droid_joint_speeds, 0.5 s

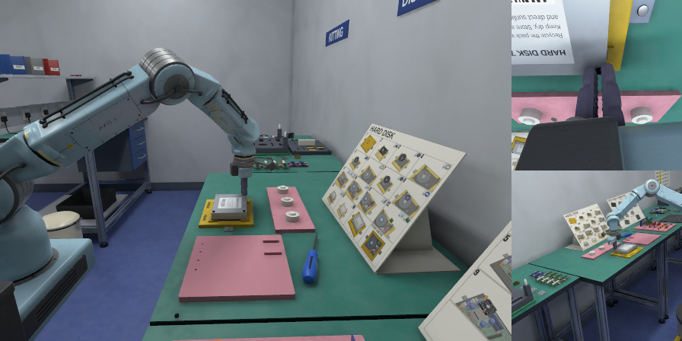R joints 71 54 32 80 -49 63 -151, 422 -489 872, 0 0 -100, 98 21 0, 5. Torso joints 505. Base. Camera -508 -496 1219, 96 -3 -29, -3 -100 0

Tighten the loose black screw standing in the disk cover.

[-0.18, -0.07, -0.33, 0.00, 0.35, -0.09, 1.67, 1.00, 0.001, 0.000, 0.000, 0.000]
